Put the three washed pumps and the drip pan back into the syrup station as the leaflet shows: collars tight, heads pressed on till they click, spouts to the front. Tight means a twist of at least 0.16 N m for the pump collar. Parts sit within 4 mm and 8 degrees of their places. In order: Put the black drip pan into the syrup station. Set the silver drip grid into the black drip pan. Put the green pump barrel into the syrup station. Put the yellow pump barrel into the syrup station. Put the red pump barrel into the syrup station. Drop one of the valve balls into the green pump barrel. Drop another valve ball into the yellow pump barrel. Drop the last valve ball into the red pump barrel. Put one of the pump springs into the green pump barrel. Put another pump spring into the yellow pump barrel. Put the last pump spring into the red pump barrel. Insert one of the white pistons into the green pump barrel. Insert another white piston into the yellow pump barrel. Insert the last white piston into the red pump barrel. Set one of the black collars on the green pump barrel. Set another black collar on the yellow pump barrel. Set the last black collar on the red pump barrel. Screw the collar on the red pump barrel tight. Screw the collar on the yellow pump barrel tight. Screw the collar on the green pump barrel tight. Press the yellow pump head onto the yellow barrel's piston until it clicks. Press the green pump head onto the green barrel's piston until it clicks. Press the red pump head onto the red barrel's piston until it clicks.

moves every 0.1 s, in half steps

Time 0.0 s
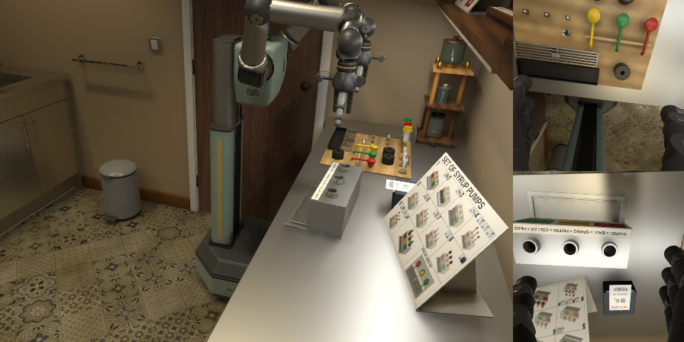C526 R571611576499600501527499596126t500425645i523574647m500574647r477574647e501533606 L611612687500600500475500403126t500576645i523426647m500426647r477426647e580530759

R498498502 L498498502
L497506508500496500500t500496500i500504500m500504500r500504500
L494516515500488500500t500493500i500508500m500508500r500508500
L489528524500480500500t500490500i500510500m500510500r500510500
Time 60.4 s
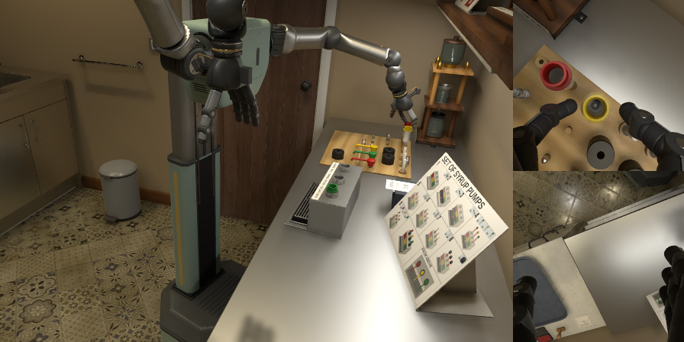C526 R485580455500600501558500582126t500425645i523574647m500574647r477574647e429501506 L675654690548587514529500404043t500531645i523397629m500470647r477397629e579569716

L496514503t500498500m500502500
L498516500t500495500m500505500
L498518500t500492500m500509500
L498510498t500489500m500511500
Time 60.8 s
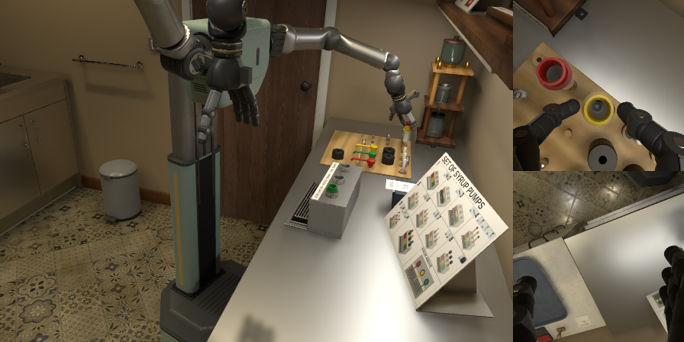C526 R485580455500600501558500582126t500425645i523574647m500574647r477574647e429501506 L675658691548587514529500404035t500527645i523397629m500474647r477397629e579570715

L498500498t500498499m500503499
Lt500494498i500503502m500509497r500503503
Lt500490497i500506505m500516494r500505505
Lt500487496i500506505m500519493r500506505
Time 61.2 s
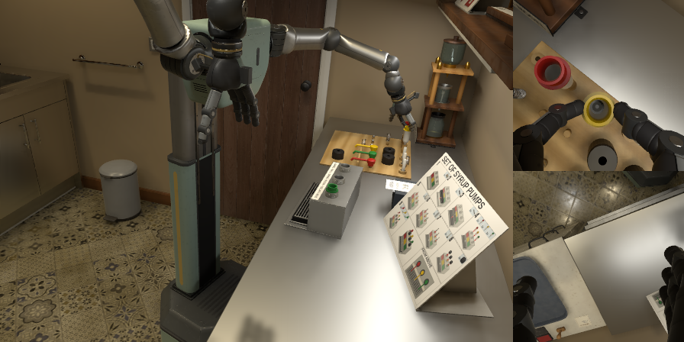C526 R485580455500600501558500582126t500425645i523574647m500574647r477574647e429501506 L675659690548587514529500404026t500523644i523400631m500479646r477399631e579571715

Li500506505r500506505
L498498500t500488496i500506505r500506505
Li500507505r500507505
Li500507504r500507505
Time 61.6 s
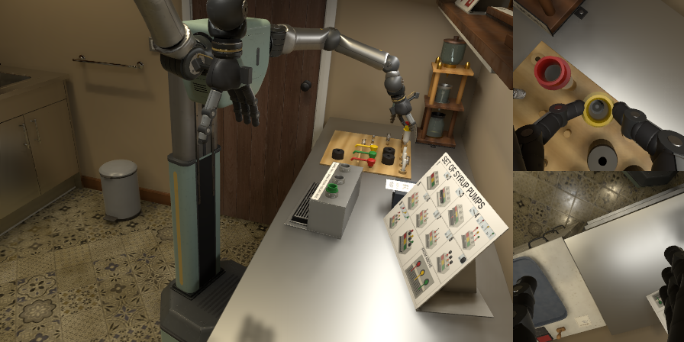C526 R485580455500600501558500582126t500425645i523574647m500574647r477574647e429501506 L675659690548587514529500404025t500522644i523407637m500480646r477406637e579571715

hold
Li500506504r500505503
Li500507504
hold
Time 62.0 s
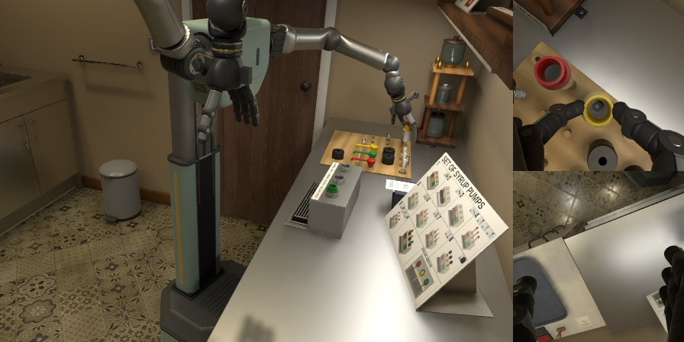C526 R485580455500600501558500582126t500425645i523574647m500574647r477574647e429501506 L675659690548587514529500404025t500522644i523415642m500480646r477413641e579571715

L496496501i500503502r500504502
Li500503501
hold
Li500501500r500503502
Li500502501r500503501
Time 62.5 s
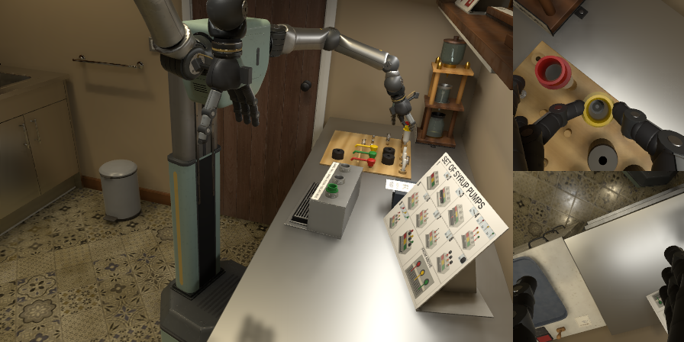C526 R485580455500600501558500582126t500425645i523574647m500574647r477574647e429501506 L675658690548587514529500404025t500522644i523420644m500480646r477418643e579571715

L498486500
L498464500
L498438500r500503501
L496418501502502500500
